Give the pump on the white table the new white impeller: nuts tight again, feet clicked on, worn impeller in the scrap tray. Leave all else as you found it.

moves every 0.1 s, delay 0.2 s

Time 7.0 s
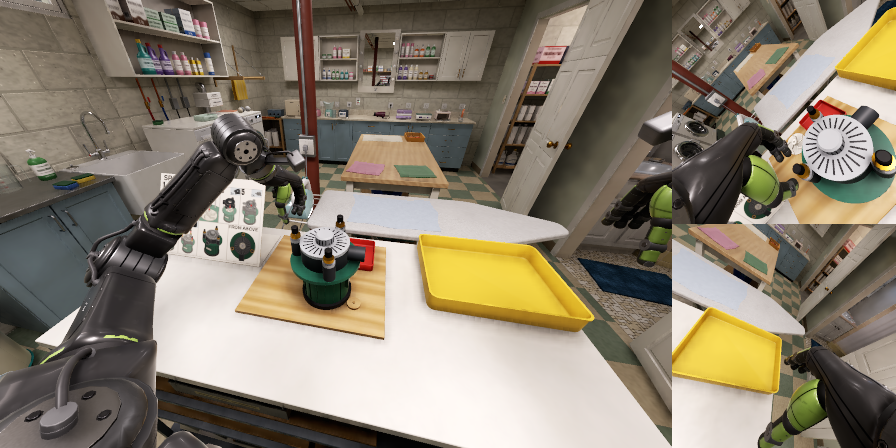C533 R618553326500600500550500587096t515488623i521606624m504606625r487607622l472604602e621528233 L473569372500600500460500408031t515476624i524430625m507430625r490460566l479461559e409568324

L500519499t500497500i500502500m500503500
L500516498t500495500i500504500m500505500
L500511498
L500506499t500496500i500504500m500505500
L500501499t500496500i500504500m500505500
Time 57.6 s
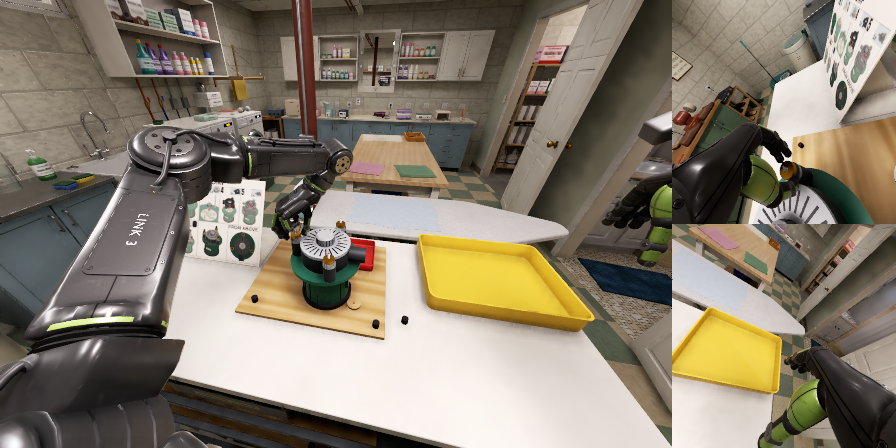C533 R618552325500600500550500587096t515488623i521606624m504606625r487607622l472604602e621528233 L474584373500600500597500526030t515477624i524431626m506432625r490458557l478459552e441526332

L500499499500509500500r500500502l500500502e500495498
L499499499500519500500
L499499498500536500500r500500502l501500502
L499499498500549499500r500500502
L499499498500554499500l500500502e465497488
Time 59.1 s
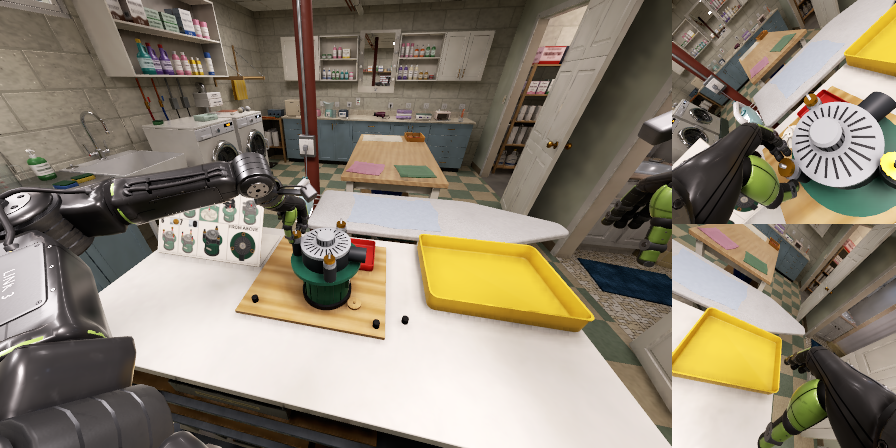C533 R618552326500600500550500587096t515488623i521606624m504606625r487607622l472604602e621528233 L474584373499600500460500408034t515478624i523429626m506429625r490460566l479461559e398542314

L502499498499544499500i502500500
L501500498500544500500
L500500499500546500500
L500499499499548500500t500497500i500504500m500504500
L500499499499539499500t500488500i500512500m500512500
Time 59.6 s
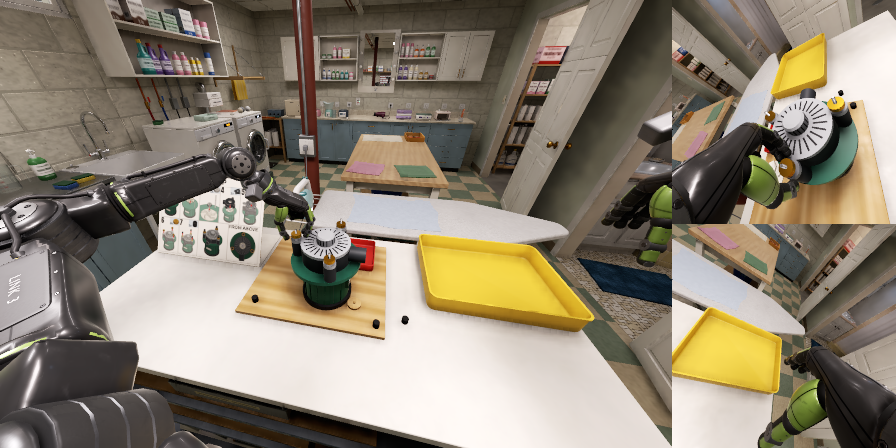C533 R618553326500600500550500587096t515488623i521606624m504606625r487607622l472604602e621528233 L474584374499600500408500460033t515478624i524429625m506429625r490460566l479461559e397546314

L500498499500525499500i500512500m500512500
L500498498501507500500t500491500i500506500m500506500
L500499498500491501500t500498499i499503499m500502499
L499500498500473501500t500489496i498505498m500505497r500500498l500500498
L499500498500458500500t502481493i498510496m499509495r500500497l501500497
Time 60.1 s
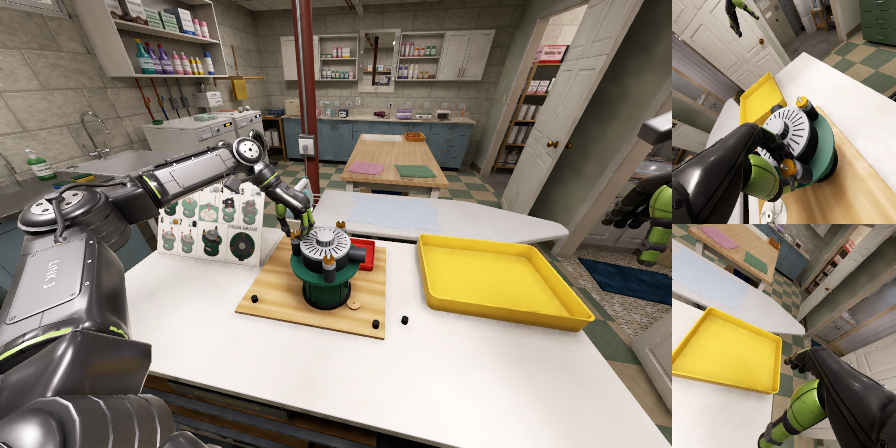C533 R618553325500600500550500587096t515488623i521606624m504606625r487607622l472604602e621528233 L474584373500600500401500514019t515471625i525438626m507438626r490460566l479461559e405545321

L499500499501453500500t503479492i498511496m499510495
L500499499501454500500t504480493r500500497l501499497
L500499499500456500500r500500497
L500499499500456500500l500500498
L501499499500456501500r500500497l500500498
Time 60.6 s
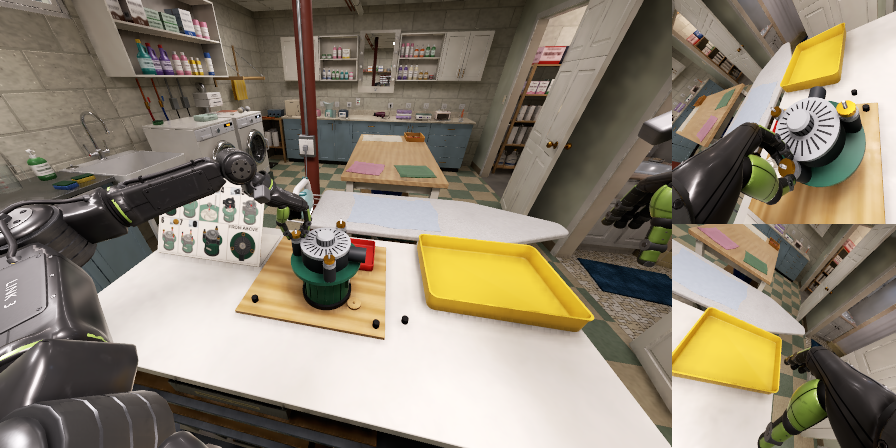C533 R618552326500600500550500587096t515488623i521606624m504606625r487607622l472604602e621528233 L474584374500600500420500440016t514469624i525438625m506438625r490460562l479460556e396547313

L500499498500455501500e511486509
L500499499501452501500r500499497l500499498
L500499499501449501500
L500498499500446501500
L499498499500445500500r499499498l500499499e544478525
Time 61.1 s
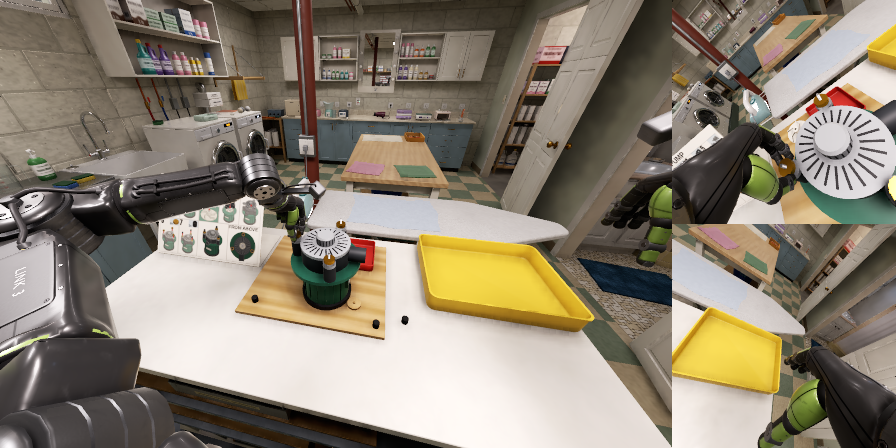C533 R618553326500600500550500587096t515488623i521606624m504606625r487607622l472604602e621528233 L474584373500600500484500401016t515469624i525438625m506438625r491460559l479460553e400543316

L499498500501445501500
L499498499501445501500e546480518
L499498499500445501500r500498499e548477513
L498497500500445500500e546479509
L498497500501445500500e542486507
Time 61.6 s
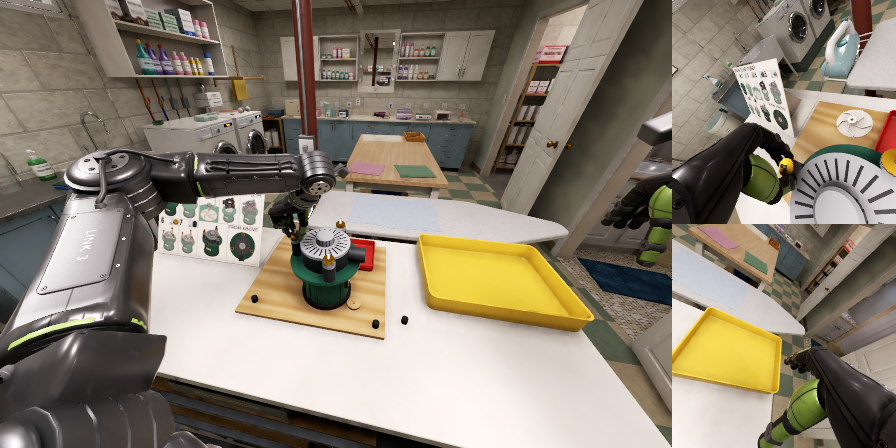C533 R618553326500600500550500587096t515488623i521606624m504606625r487607622l472604602e621528233 L474585373500600500583500444016t516470624i524438625m506439625r490458556l478458551e421532328

L498497500501452500500e534494506
L498498500500467500500e523497504
L498499500500482499500
L498499500500493499500
hold
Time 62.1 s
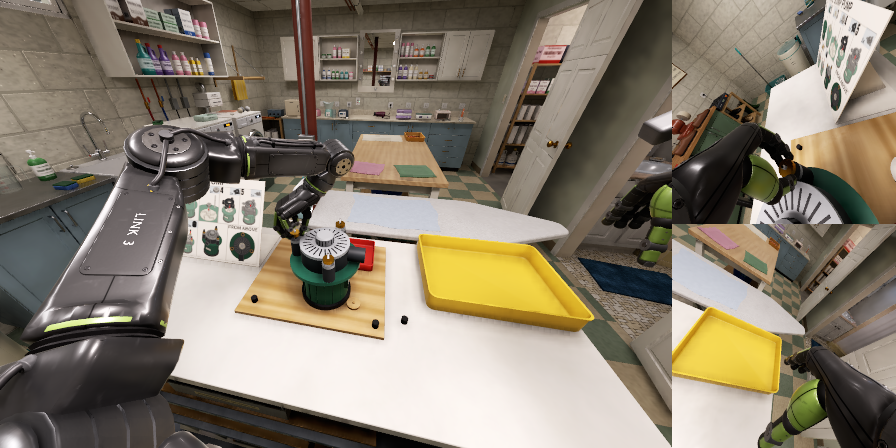C533 R618553325500600500550500587096t515488623i521606624m504606625r487607622l472604602e620528233 L474584373499600500598501522016t515470624i524439625m506439625r490457556l478458551e440526331

hold
L499495499e504495498
L499490499500500499500e505490496
L499483499e506487495
L499479499e507485494
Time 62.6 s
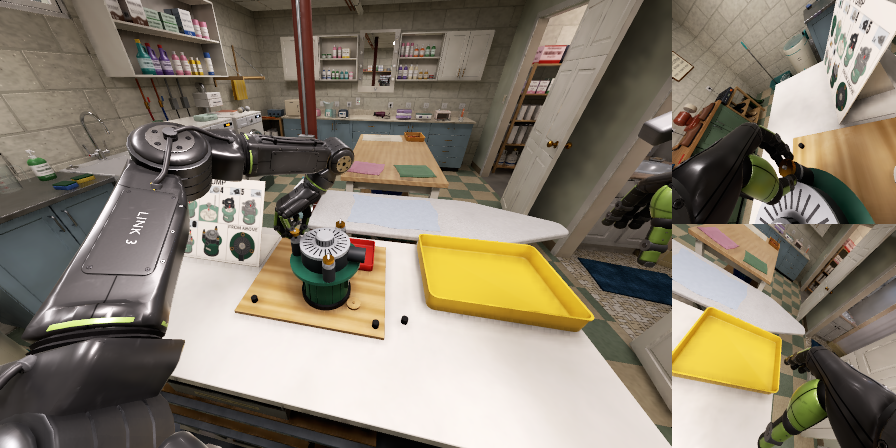C533 R618553325500600500550500587096t515488623i521606624m504606625r487607622l472604602e621528233 L474583373499600500597501525016t515470624i524439625m506439625r490457556l478458551e442525331

L499480499e508486494
L500484499e508489495
L500491500e506494498
hold
L500499499
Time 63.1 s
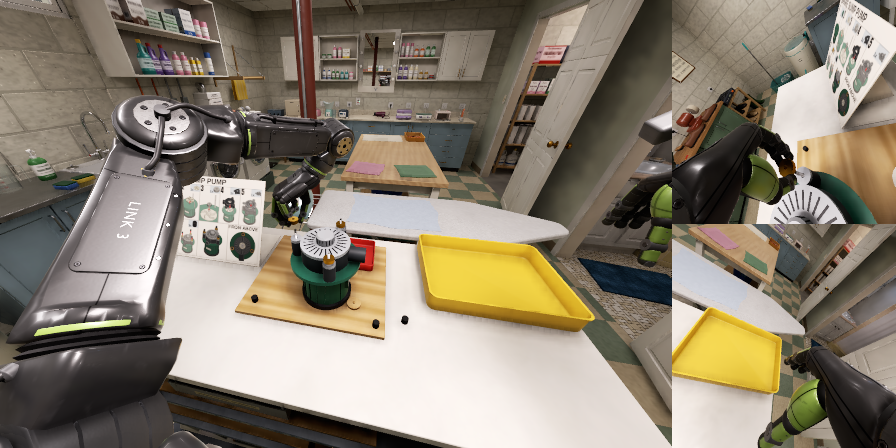C533 R618552325500600500550500587096t515488623i521606624m504606625r487607622l472604602e621528233 L474574373500600500597500525016t515470624i524438625m506439625r490457556l478458551e444517328

Lm500508497
L499498498
L495497499500504500500
L489498501500510500500
L478501503500519500500
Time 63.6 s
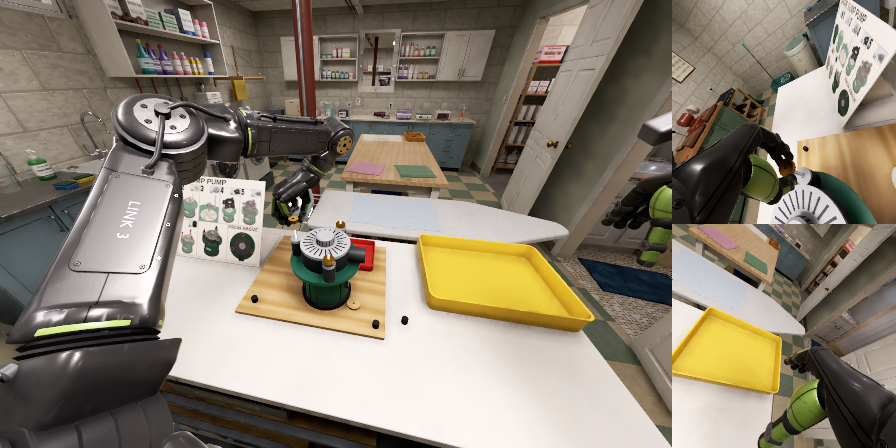C533 R618553325500600500550500587096t515488623i521606624m504606625r487607622l472604602e621528233 L474574373500600500597500524016t515470624i524438625m506439625r490457556l478458551e444517327

L469507504500527500500
L466517504499533500500
L467527504499538500500e448523492
L473534504499539499500e445540493
L478538503500539499500e446552491
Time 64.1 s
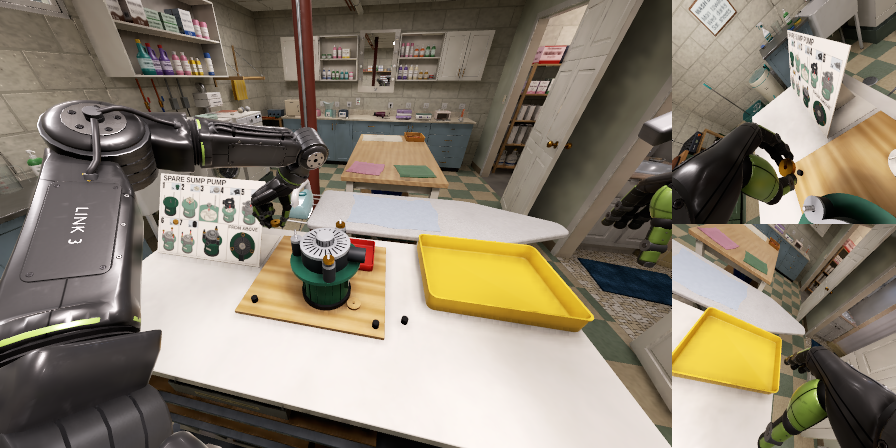C533 R618553325500600500550500587096t515488623i521606624m504606625r487607622l472604602e621528233 L462577376500600500599500484016t515470624i524438625m506439625r490457556l478458551e428518324

L481539503501539500500e451555486
L484540502501539500500e457550480
L487541500500538499500e463542475
L489542500500539499500e469534473
L492543500500539499500e475527474
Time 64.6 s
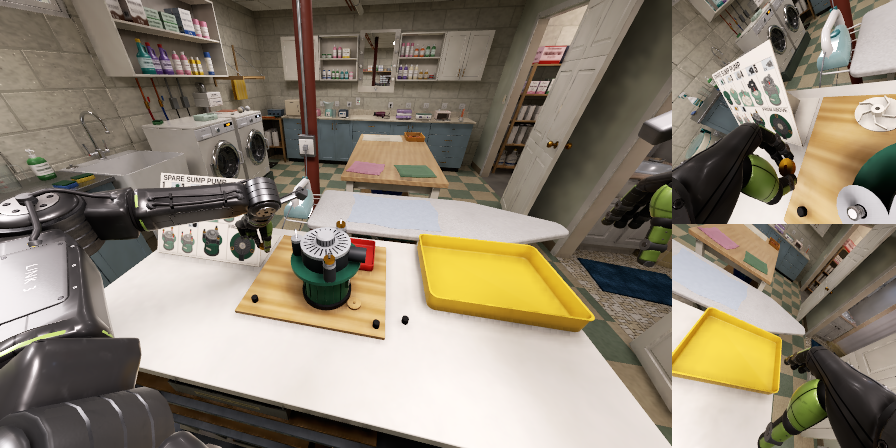C533 R618552326500600500550500587096t515488623i521606624m504606625r487607622l472604602e621528233 L450598378500600500562500421016t515470624i524438625m506439625r490457556l478458551e400543316

L495543499500538499500t501481494i497511496
L497541499501535499500
L498535499501529499500
L499528499500517499500
L500520499500506499500
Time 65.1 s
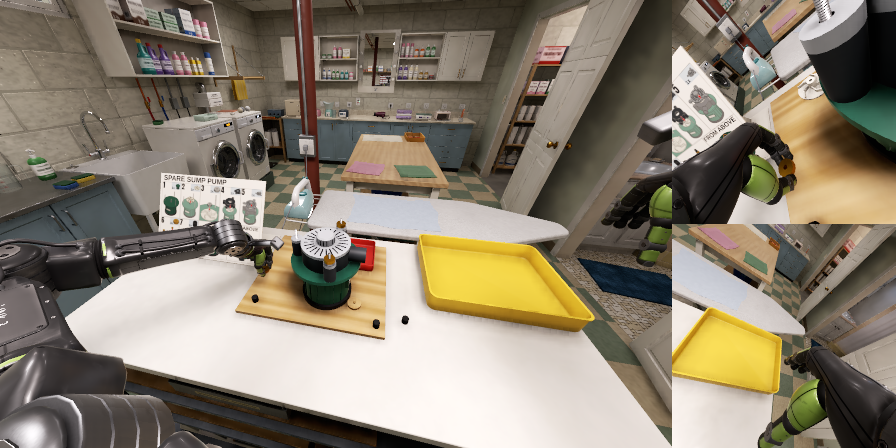C533 R618552326500600500550500587096t515488623i521606624m504606625r487607622l472604602e621528233 L446621379499600500495500400016t515470624i524438625m506439625r490457556l478458551e388557304

L500514499
L500510499
hold
L500502498
hold
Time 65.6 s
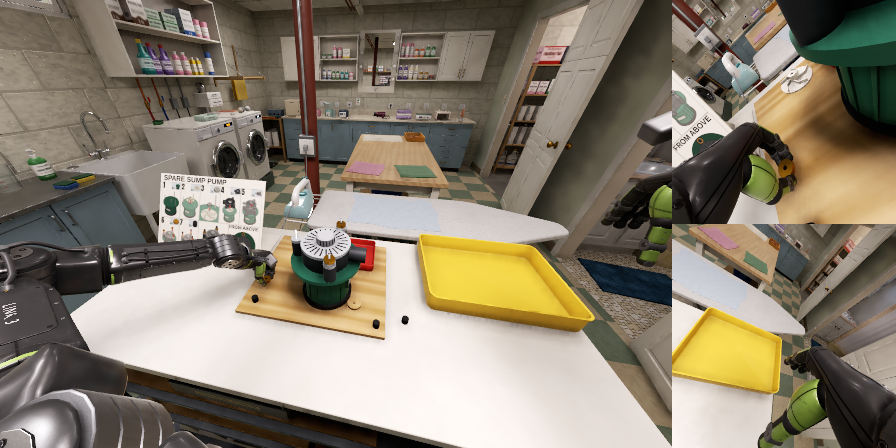C533 R618553326500600500550500587096t515488623i521606624m504606625r487607622l472604602e621528233 L445632379500600500479500402016t514470624i523439625m506439625r490457556l478458551e388558304

hold
L500501498t501490497i499505498m500504498
L500499498t500499500i500500501m500501500
Lt500502500i500498500m500498500
L500499499t500504500i500496500m500496500
Lt501508500i500489500m500489500r500501502l500501501
L500498499t501509500i500488500m501488500r500504504l500502504
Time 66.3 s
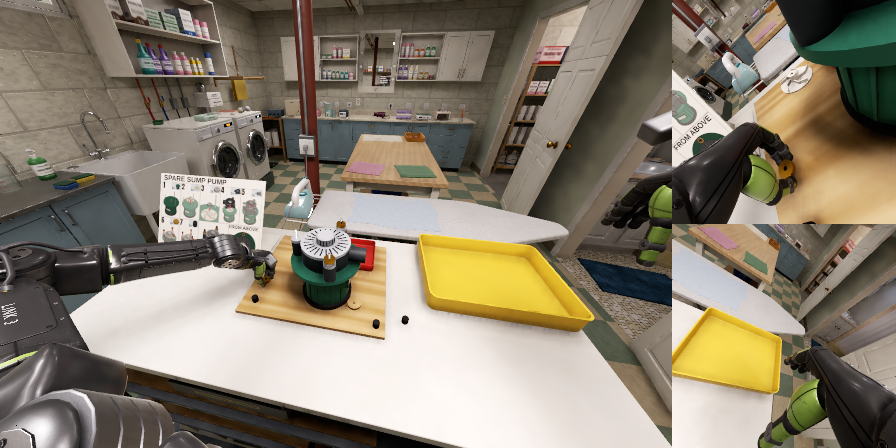C533 R618553326500600500550500587096t515488623i521606624m504606625r487607622l472604602e621528233 L445632379500600500479500402020t514473624i523438625m505437625r490457556l478458551e388558304

L500493499t501506500i500489500m501491500r500501505l500501503
L501486499500501500500t500501500m501497500r500501503l501501506
L502474499500508500500i500501500m500501500r500499504
L501463498500515500500m500502500l501501504
L503454498500521500500t500499500r500500503
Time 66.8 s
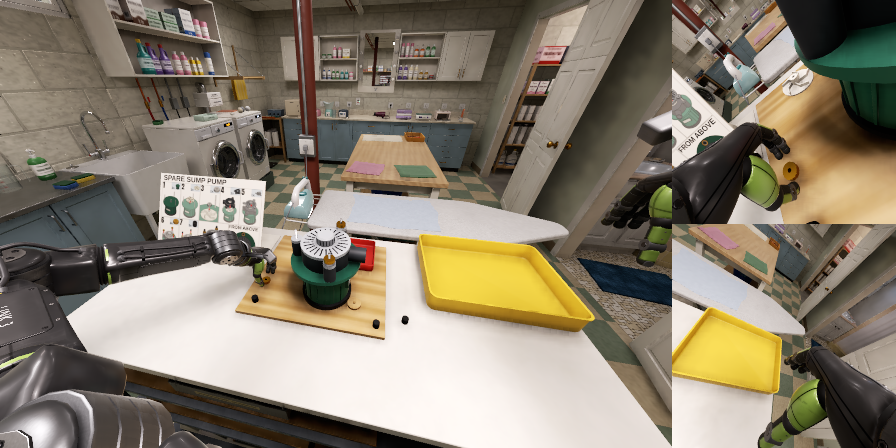C533 R618552326500600500550500587096t515488623i521606624m504606625r487607622l472604602e621528233 L445628379500600500477500403041t515481624i523424625m507425625r490459561l478460557e388558303

L505449497500526500500r500500502
L508447496500528500500
L510448494500528500500r500501501
L514448492500528500500r500501501
L517450490500528500500
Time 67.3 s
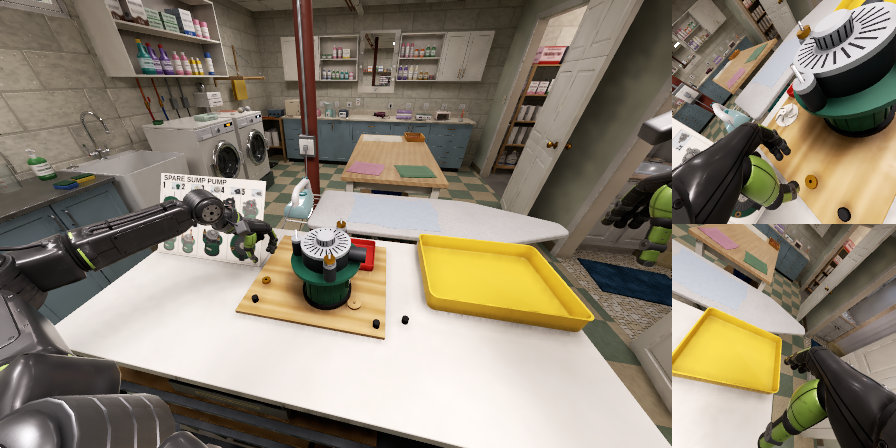C533 R618552326500600500550500587096t515488623i521606624m504606625r487607622l472604602e621528233 L448602378500600500437500422038t515480624i523427625m506427625r490459565l479461559e385558299

L522453487499528500500
L528457484499528500500
L534463480500527500500
L538470478500527500500e519481520
L541480476499527500500e521481520
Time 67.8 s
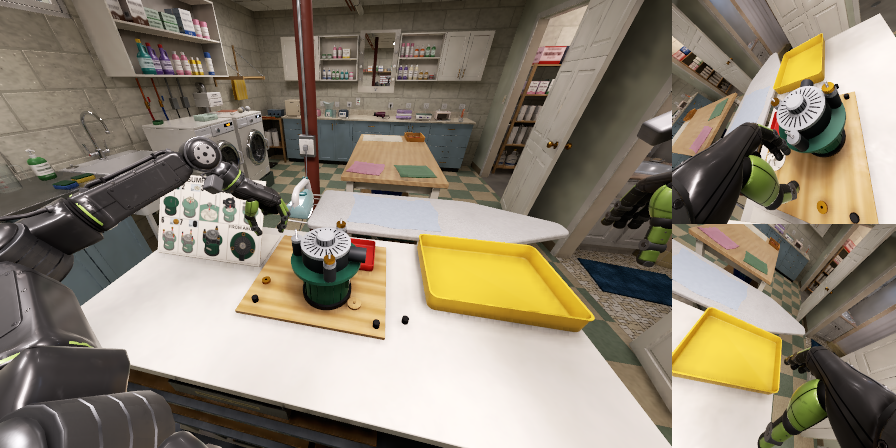C533 R618552326500600500550500587096t515488623i521606624m504606625r487607622l472604602e621528233 L460577371500600500406500465037t515479624i523427625m506427625r490460566l479461559e391551307

L543488474499527500500e523483520
L545497473500527500500
L544503473500527500500
L539508476500525499500
L533510480500521499500
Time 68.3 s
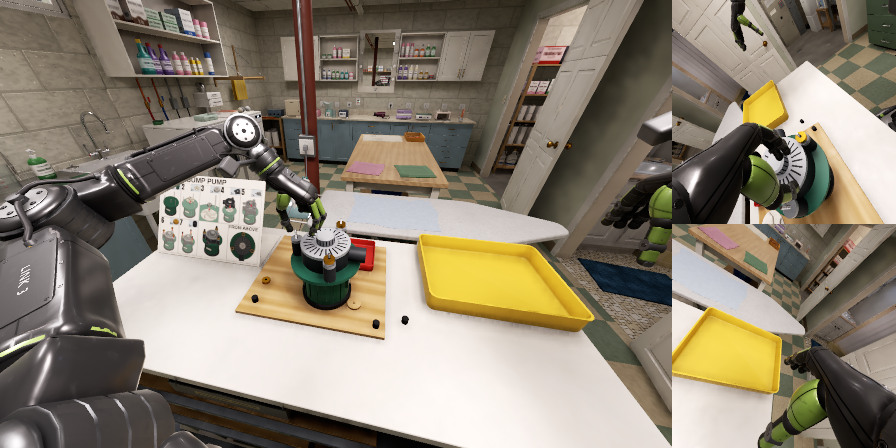C533 R618553326500600500550500587096t515488623i521606624m504606625r487607622l472604602e621528233 L483571358499600500401499517037t515479624i523427625m506427625r490460566l479461559e402542318

L523509485499515500500e519496512
L513506491499509500500
L505502496
L501500498
hold
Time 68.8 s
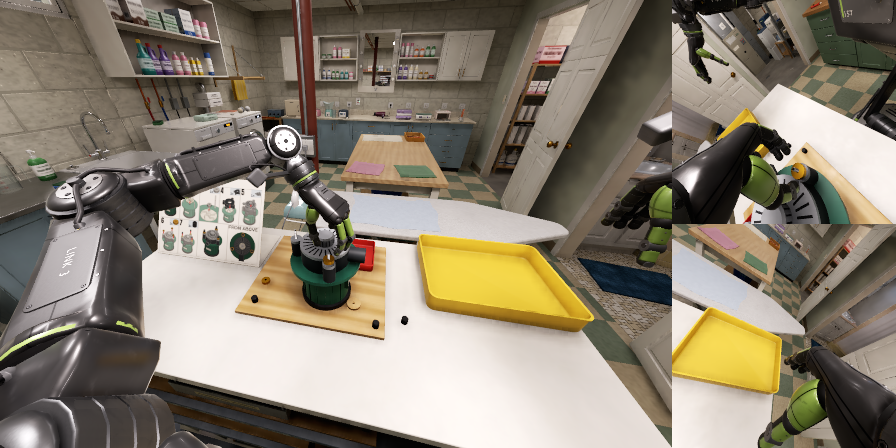C533 R618553325500600500550500587096t515488623i521606624m504606625r487607622l472604602e621528233 L496576350500600500411500545037t515479624i523427625m506427625r490460566l479461559e413540326

hold
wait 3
L499499499
hold
hold
hold
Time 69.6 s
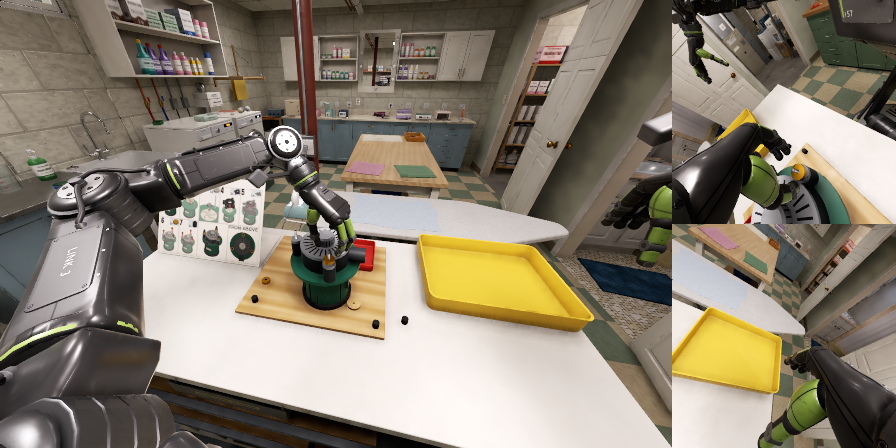C533 R618553326500600500550500587096t515488623i521606624m504606625r487607622l472604602e621528233 L496576350500600499411500545037t515479624i523427625m506427625r490460566l479461559e413540326

L500503499501500500500
L500508499
L500513498
L500516498t500495500i500505500m500506500
L500515498t500489500i500511500m500512500
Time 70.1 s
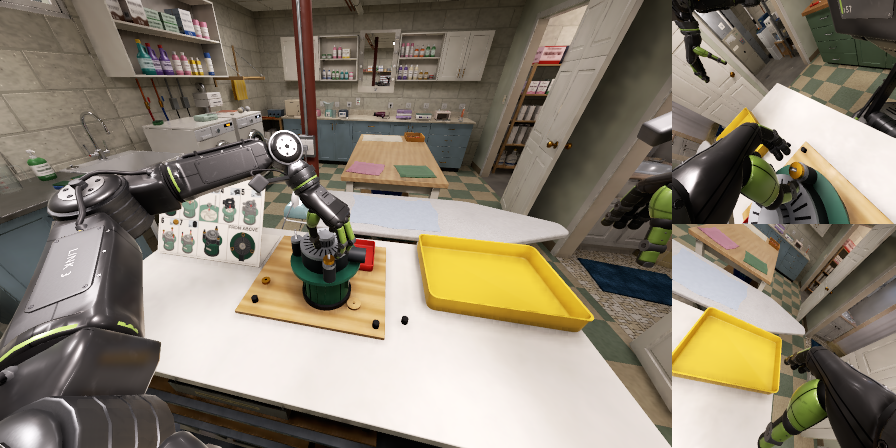C533 R618553326500600500550500587096t515488623i521606624m504606625r487607622l472604602e621528233 L496578350500600500411500545037t515479624i523427625m506427625r490460566l479461559e413541326

L501511498t500489500i500511500m500512500
L500505498t500490500i500510500m500505500
Lt501500500i500499500
Lt502490497i499503499m500504498r500500499l500500499
Lt503480493i498508497m499509496r500500497l500500497
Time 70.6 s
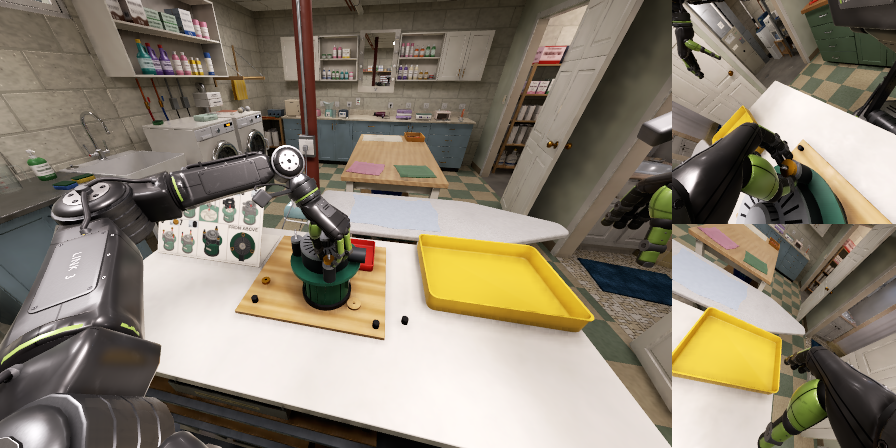C533 R618553326500600500550500587096t515488623i521606624m504606625r487607622l472604602e621528233 L497584350500600500411500545019t514471625i524437626m506437626r490460566l479461559e412544326

Lt503474490i498513496m499512495
Lm499512495r500500497l501500497
L501499498500493500500t503475490i498514495m500513494r500500497l501499497
L501499499500484500500
L500499499501471500500t504474490m500512495r500500497l500500498e482497487
L500499498501459500500l500500498
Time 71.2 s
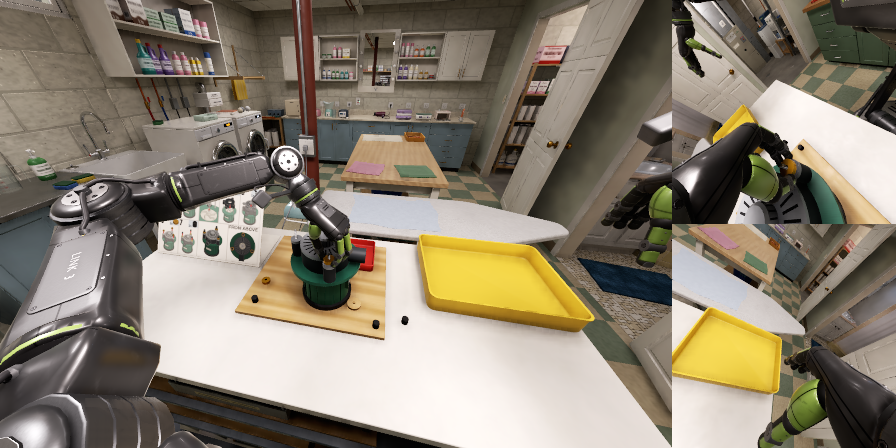C533 R618553325500600500550500587096t515488623i521606624m504606625r487607622l472604602e621528233 L497585349500600500410500544016t514469624i523437625m506439625r490460562l479461556e411544325

L500499498500455500500r500499497l500500498e483494485
L500499498500456499500
L500499498501458500500
L500499498500458500500t506474490r499499499l500499499
L501499498500458500500e509485503
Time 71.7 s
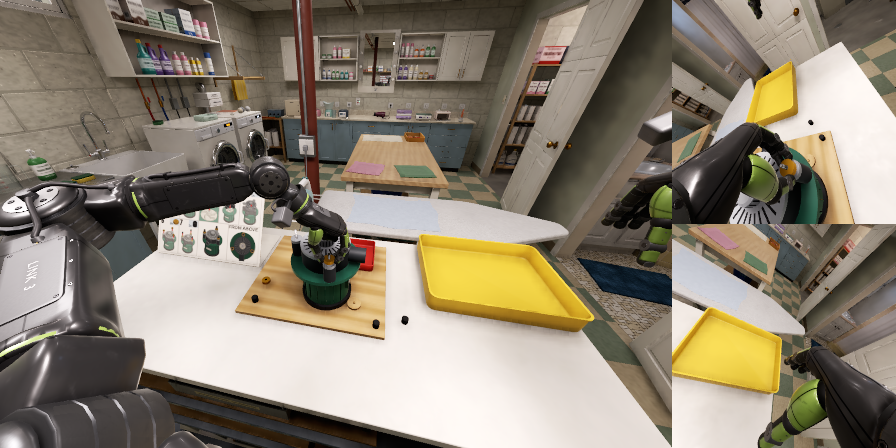C533 R618553326500600500550500587096t515488623i521606624m504606625r487607622l472604602e621528233 L497584350500600500404500471016t513469624i523438625m506439625r491459557l479460552e402542318

L500499498500456501500e518485510
L500499498500453501500r500498499l500499499e528487517
L500499499501449501500
L500499499501447501500
L500499499500445501500e555472517
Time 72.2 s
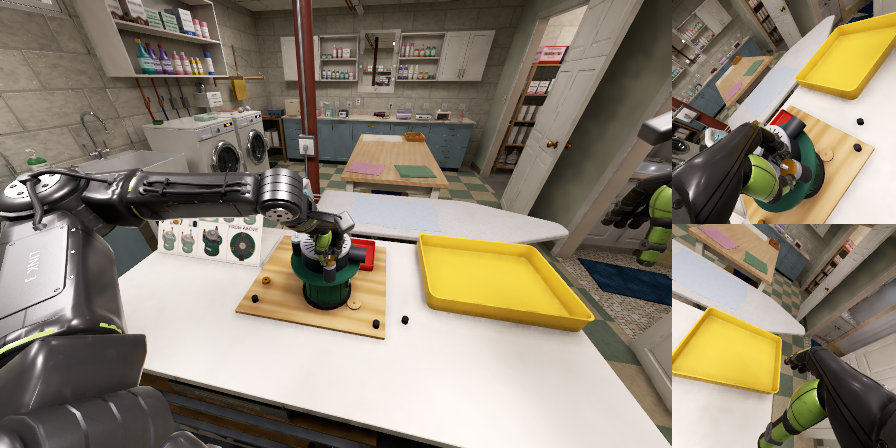C533 R618553326500600500550500587096t515488623i521606624m504606625r487607622l472604602e621528233 L497584350501600500456500410016t514469624i523437625m506439625r490458556l478459551e408536321

L500498500500444501500
L500498500501444502500e556476509
L499498500500445502500e552475502
L499498500500444501500e548475496
L499497501501444501500e542480494
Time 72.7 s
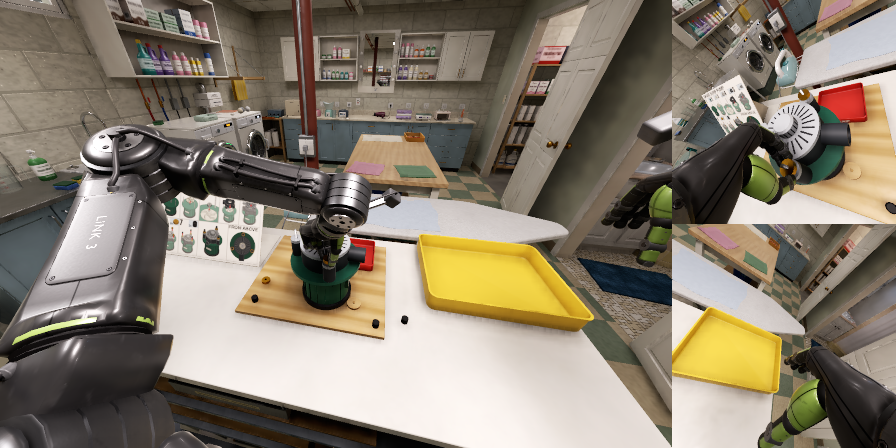C533 R618553326500600500550500587096t515488623i521606624m504606625r487607622l472604602e621528233 L497585350501600500545499411016t514469624i523437625m506439625r490457556l478458551e434523329

L498497501501451501500t503484495i499508498m499507497e533488495
L498497501500466500500t501497500i500501500m500501500
L498497501500483500500t501502500i500498500m500498500
L498498500500500500500t501503500i500496500m501497500
L499498499499518500500t502506500i500492500m500492500r500501501l500501501
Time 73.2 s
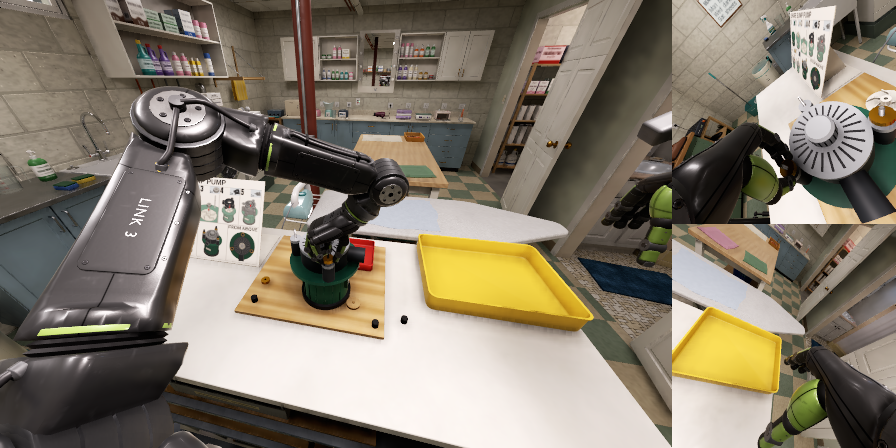C533 R618553326500600500550500587096t515488623i521606624m504606625r487607622l472604602e620528233 L496585350500600501600500490018t513471624i523437625m506438625r490457556l478458551e452515327

L499499499499537500500t502505500i500494500m500491500r500501502e486495496
L499499499499550500500m500494500r500502506l500501504
L499499498499554500500t501501500m500498500r500501504
L499500498500555500500r500501507l501501506e460503495
L499500499500555500500t500499500r500501505l501500503
